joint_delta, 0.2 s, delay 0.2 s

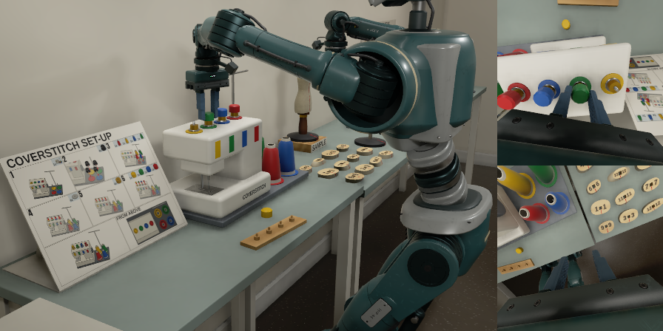R joints 101 75 -83 121 -79 103 -123, 361 -323 299, 1 0 -100, -18 -98 0, 46. L joints 110 11 -112 64 -65 83 29, 558 61 275, 0 0 -100, 32 95 0, 31. Torso joints 378. Base. Camera -335 1295 599, 50 -81 -30, -85 -53 0

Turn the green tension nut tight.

L470510557498449530006469 B500500500
